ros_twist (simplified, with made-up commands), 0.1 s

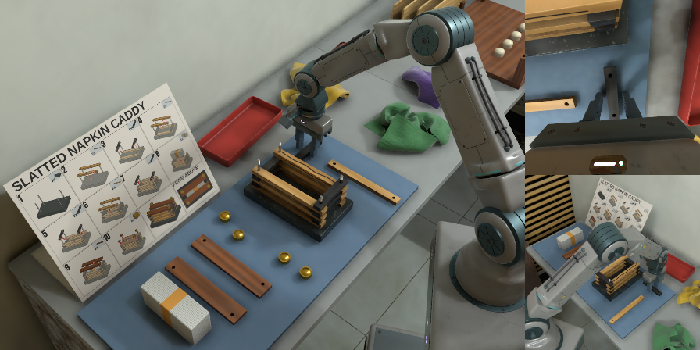R 506 -323 30, 1 0 -100, 89 -45 1, 36. Base. Camera 350 760 1091, 17 -66 -73, -97 -24 0

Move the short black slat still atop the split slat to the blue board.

twist: {linear: {x: -0.013, y: 0.016, z: 0.164}, angular: {x: 0.00, y: 0.00, z: 0.00}}
gripper: {position: 0.036}
cmd_vel: {linear: {x: 0.000, y: 0.000}, angular: {z: 0.00}}
